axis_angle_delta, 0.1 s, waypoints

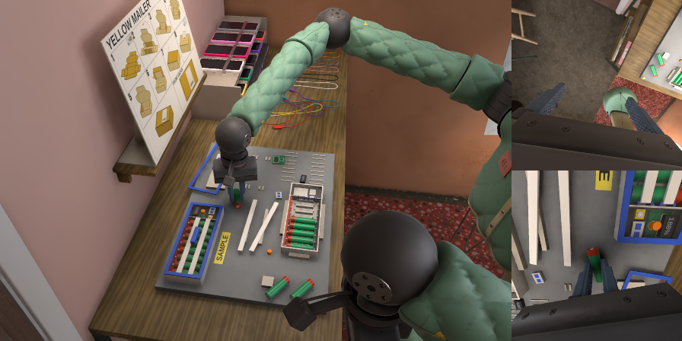R 839 -28 40, 0 0 -100, 99 14 0, 17. L 630 536 325, 0 0 -100, 0 -100 0, 110. Camera 741 786 865, 4 -74 -67, -100 -4 -2

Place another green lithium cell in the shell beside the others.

right position: -0.2 0.1 1.9; rotation: 0.41 0.76 -0.51 0.5; gripper: 1.5
left position: 0.0 0.0 0.0; rotation: 0.60 -0.75 -0.30 0.1
